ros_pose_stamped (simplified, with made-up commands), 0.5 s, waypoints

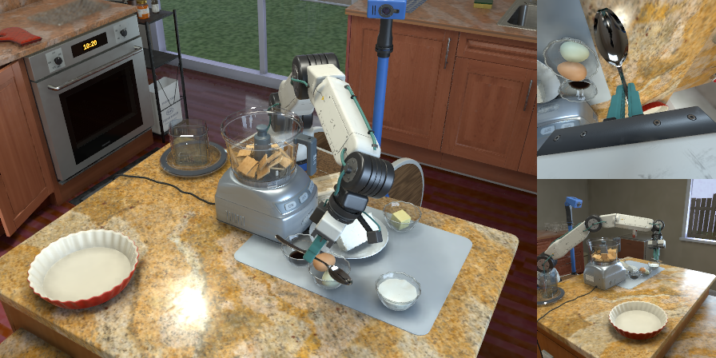R 798 480 1065, 29 -36 -89, 93 31 18, 7. Camera 1534 1024 1858, -62 -56 -55, -65 76 -3
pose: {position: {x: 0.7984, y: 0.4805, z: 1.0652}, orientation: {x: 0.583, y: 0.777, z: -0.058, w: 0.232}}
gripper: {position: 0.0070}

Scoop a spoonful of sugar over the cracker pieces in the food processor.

pose: {position: {x: 0.7691, y: 0.5188, z: 1.0744}, orientation: {x: 0.461, y: 0.803, z: -0.112, w: 0.360}}
gripper: {position: 0.0000}
